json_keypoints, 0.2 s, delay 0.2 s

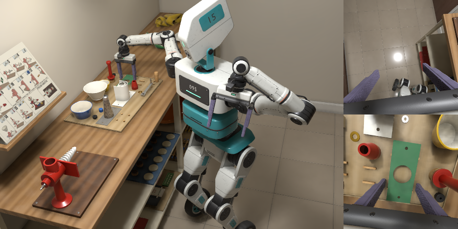R 31 -753 28, 0 0 -100, 45 -89 0, 88. L 296 345 323, 30 0 -96, 48 -86 15, 128. Base. Camera 1233 1192 1264, -51 -65 -56, -75 66 -7
{"right": {"points": [30.3, -752.8, 147.6, 6.0, -704.5, 27.5, 55.3, -801.1, 27.6]}, "left": {"points": [260.4, 344.8, 438.0, 331.6, 281.2, 334.4, 260.3, 409.0, 312.5]}, "base": [0.0, 0.0, 0.000]}

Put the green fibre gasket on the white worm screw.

{"right": {"points": [30.3, -752.7, 144.5, 15.1, -722.3, 24.5, 46.2, -783.3, 24.6]}, "left": {"points": [260.5, 345.0, 437.7, 331.8, 281.4, 334.0, 260.4, 409.1, 312.1]}}
